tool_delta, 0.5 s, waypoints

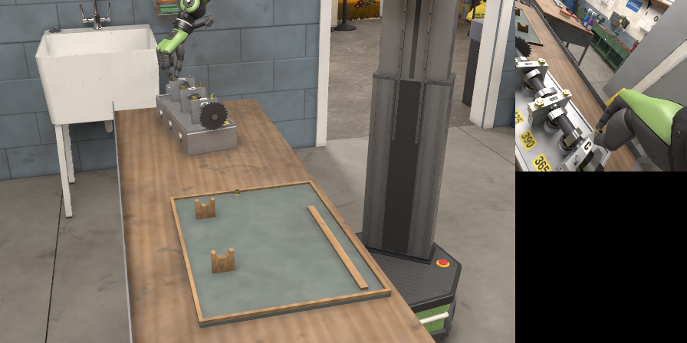R -273 543 1865, 0 100 -1, -72 -1 -69, 1, tips 13 35 125, 18 58 126, 7 45 70, -10 42 62. Base. Camera 1562, -1 43 90, 100 1 0

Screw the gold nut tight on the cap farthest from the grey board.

R499500500500500500507t504496500i498505500m500500499r500500499 B500500500
